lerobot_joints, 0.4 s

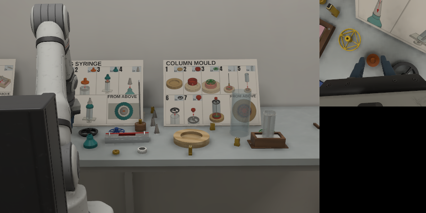R joints -7 32 103 20 24 141, 665 111 896, 35 19 -92, 49 -87 0, 40. Torso joints 448. Base. Camera -706 -222 1405, 95 -4 -30, -5 -100 -1
{"j1.pos": -7.5, "j2.pos": 32.1, "j3.pos": 103.2, "j4.pos": 20.2, "j5.pos": 24.2, "j6.pos": 141.4, "grip.pos": 37, "t1.pos": 448.4, "forward.pos": 0.0, "left.pos": 0.0, "turn_left.pos": 0.0}

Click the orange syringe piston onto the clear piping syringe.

{"j1.pos": -7.5, "j2.pos": 32.8, "j3.pos": 103.5, "j4.pos": 21.0, "j5.pos": 23.2, "j6.pos": 140.5, "grip.pos": 37, "t1.pos": 448.4, "forward.pos": 0.0, "left.pos": 0.0, "turn_left.pos": 0.0}
